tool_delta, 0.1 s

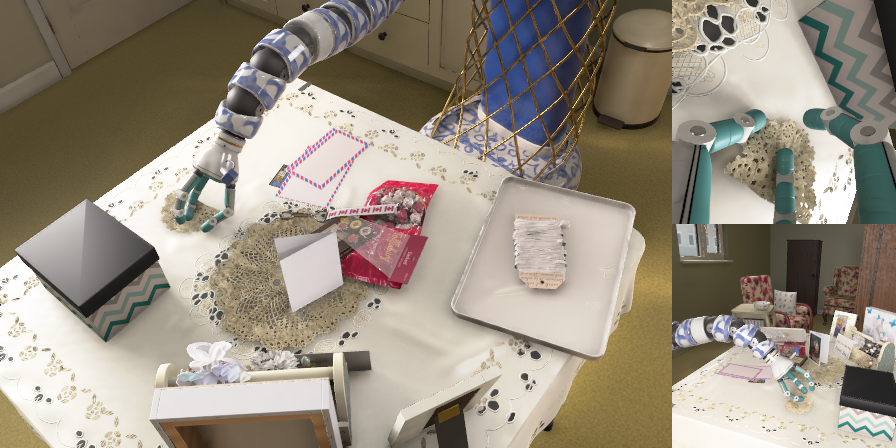R -349 846 806, -50 66 -57, -87 -37 33, 40, tips 0 -27 147, 25 14 146, -24 15 146. Camera 870, -7 74 67, 100 9 0

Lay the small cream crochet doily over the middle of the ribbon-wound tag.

R500502500500500500502t500497500i500500500m499499500
